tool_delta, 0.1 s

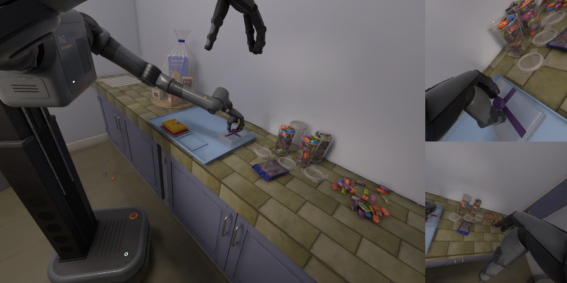R 52 53 525, 1 100 0, 98 -1 18, 96, tips 17 -11 123, 29 104 124, 6 105 125, -18 105 121. L 161 510 934, -1 100 2, -90 0 -43, 40, tips 17 -19 123, 26 -76 124, 6 -75 125, -13 -40 66. Base. Camera 1345, 4 54 84, 100 -8 0

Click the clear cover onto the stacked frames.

R500500500t500500501i500500500m500499500r500500500 L500500504500500500501t500500500i500500500m500500500r500500500 B500500500
